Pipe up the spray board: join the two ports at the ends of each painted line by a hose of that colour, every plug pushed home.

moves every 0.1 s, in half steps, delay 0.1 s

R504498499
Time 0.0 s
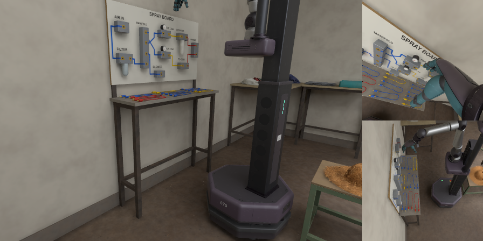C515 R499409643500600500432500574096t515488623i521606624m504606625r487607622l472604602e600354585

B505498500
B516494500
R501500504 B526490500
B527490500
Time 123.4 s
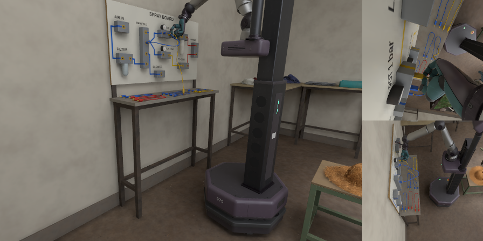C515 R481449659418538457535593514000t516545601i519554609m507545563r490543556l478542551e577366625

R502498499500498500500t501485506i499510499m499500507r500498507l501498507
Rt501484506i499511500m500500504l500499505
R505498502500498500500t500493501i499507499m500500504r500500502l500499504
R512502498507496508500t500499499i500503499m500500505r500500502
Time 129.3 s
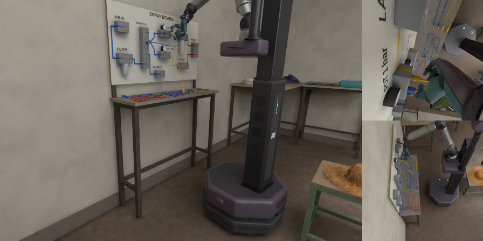C515 R485449660418537457535593513014t518526607i517568607m506544573r490540565l478539558e579364623

R546490505493504498500t500501500
R550498498484508497500
R551514489473516495500l501500501
R555532481464522493500
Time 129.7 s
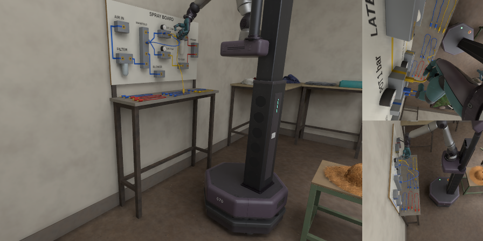C515 R491447661417536457536593510013t518527606i517567607m506544574r490540566l478539559e583363622

R556552479459526493500
R557568476455526492500
R553578475454526490500e507520544
R548584475454526490500
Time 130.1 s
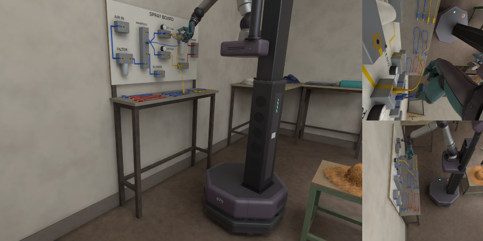C515 R499454658413531461539591487013t518527607i517567607m506544574r490540566l479539560e584364624

R543588477454528490500
R541590477454528490500
R537592479454528490500
R535592478454528490500
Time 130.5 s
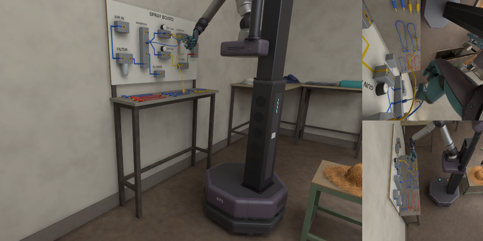C515 R505467655409527467539582459013t518528607i517567607m506544574r490540566l479539560e585368632

R533594478454528490500
R531594479454528490500
R529594479454526490500
R528596478454526490500
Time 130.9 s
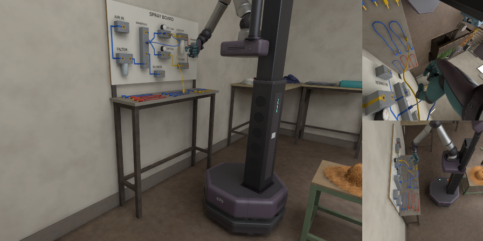C515 R510482652406525475535567434013t518528607i517567607m506544574r490540566l479539560e584376643

R524596479455528492500
R523596480455528492500
R521596480454528490500
R520596478454528490500
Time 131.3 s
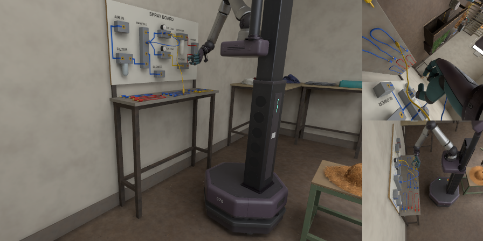C515 R514495650405524482528549418013t518528607i517567607m506544574r490540566l479539560e583389655

R518598479454528490500
R516598478454528490500
R512598479454528490500
R507598478454528490500
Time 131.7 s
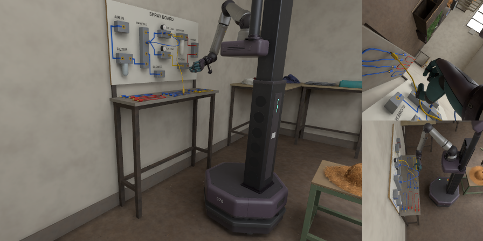C515 R517512647404526491515522404013t518528607i517567607m506544574r490540566l479539560e584405666

R503598478454528490500
R499598477455528492500
R493590479457526492500
R485578480459524491500
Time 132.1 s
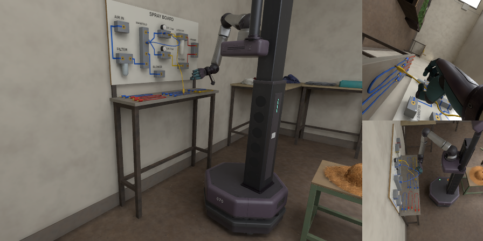C515 R517526644404529498502500400013t518528607i517567607m506544574r490540566l479539560e585424672

R477558483466522493500
R474540486473518495500
R480522490482512496500
hold
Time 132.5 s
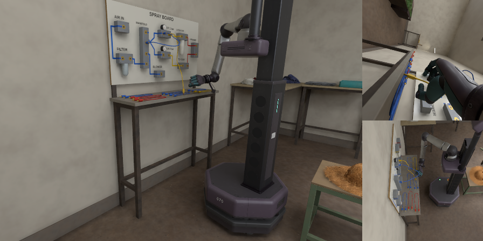C515 R514539641406534504488477403013t518528607i517567607m506544574r490540566l479539560e585439674

hold
hold
hold
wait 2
R500498500
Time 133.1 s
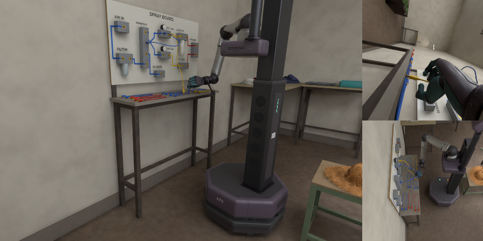C515 R513540641406535505485473405013t518528607i517567607m506544574r490540566l479539560e585442674

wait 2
R489500493509500501500
R481502488515498501500
R473502484522498501500
R471502484522498501500
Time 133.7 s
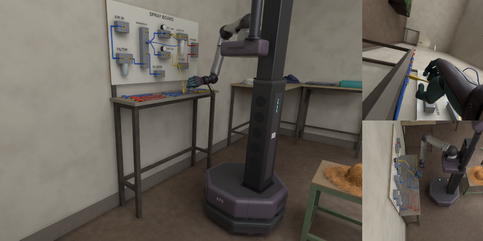C515 R511540640406534506485478404013t518528607i517567607m506544574r490540566l479539560e584441674

R470502487517498500500
R472502493
R474500498
R479500501
